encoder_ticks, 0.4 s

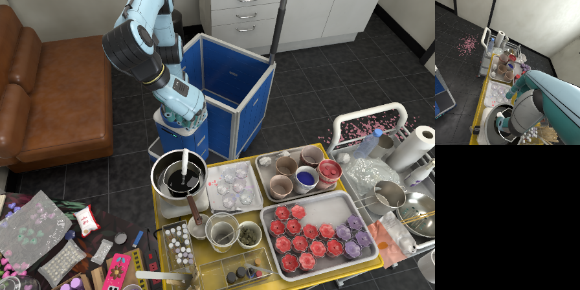R joints -35 11 -8 77 27 97 -75, 616 359 1195, 3 -17 -98, -41 89 -17, 31, tips 18 22 148, 18 90 149, 8 51 88, -12 48 78, -26 47 71. Camera 979 690 1784, -48 -29 -83, -53 85 0
1651,2171,1957,2921,2358,3146,1198,31,18,22,148,18,90,149,8,51,88,-12,48,78,-26,47,71

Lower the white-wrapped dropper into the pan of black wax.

done
